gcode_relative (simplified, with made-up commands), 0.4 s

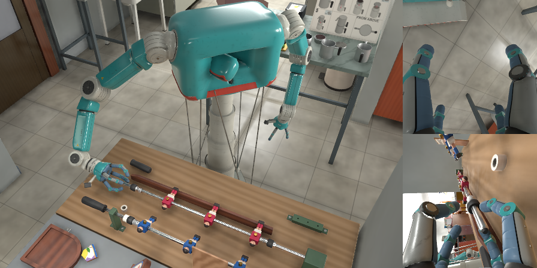R 285 -512 882, 67 73 -17, -59 37 -71, 46, tips 0 -29 123, 29 0 122, 0 30 123, -29 0 123. L -70 358 588, -33 0 -94, -75 -61 27, 126, tips 0 73 123, 73 0 123, 0 -73 123, -73 0 123. Base. Camera 1241 -458 2032, -68 19 -70, 29 96 -1

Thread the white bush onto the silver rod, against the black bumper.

T1 G91 G1 X7.6 Y-16.2 Z36.5 A-18.0 B-7.2 C3.4 S47.1
